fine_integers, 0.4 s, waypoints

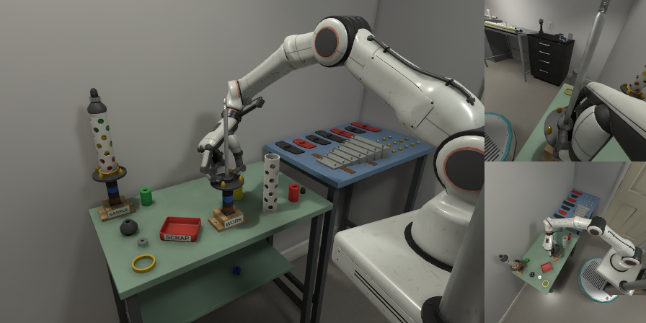R 573 275 872, -40 -9 -91, -24 97 0, 19, tips 24 39 155, 25 93 156, 9 64 89, -14 61 80, -31 60 72. Base. Camera -230 553 1330, 84 -34 -42, -38 -93 0
57320,27495,87199,3261,-27040,647,1873,2439,3881,15461,2453,9343,15626,879,6426,8898,-1435,6056,7975,-3119,5954,7250,0,0,0

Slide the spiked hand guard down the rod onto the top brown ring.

57358,27551,87046,3308,-27093,641,2308,2433,3529,15456,2509,9647,15622,881,6371,8927,-1432,6026,7965,-3019,5867,7291,-4,14,0
